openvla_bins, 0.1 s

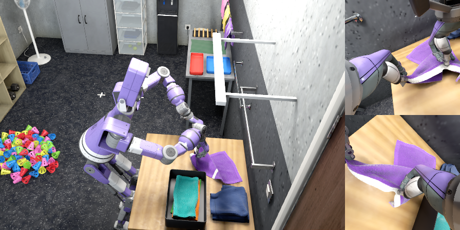R 170 260 2045, -48 69 54, 87 45 20, 0, tips 19 43 124, 20 59 123, 7 53 127, -13 51 121. L 179 136 2139, 4 90 43, -99 -1 11, 0, tips 15 -37 126, 22 -53 126, 9 -51 126, -13 -47 122. Base. Camera 2391, 2 -75 -66

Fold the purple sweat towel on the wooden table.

129 130 130 128 128 128 0 128 128 128 128 128 128 128 128 128 128 128 128 128 128 128 128 128 128 0 128 128 128 128 128 128 128 128 128 128 128 128 128 128 128
